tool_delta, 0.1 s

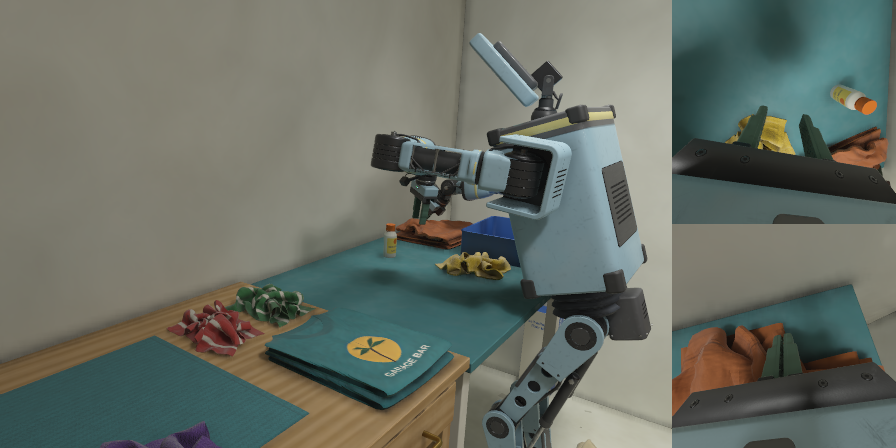R 394 525 2249, -48 79 38, 63 1 77, 2. L 284 387 1692, -8 99 13, -26 -15 95, 46. Base. Camera 1381, 0 24 97, 100 -2 0

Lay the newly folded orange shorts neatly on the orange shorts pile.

R504504508500505503498 L500500500 B500500500
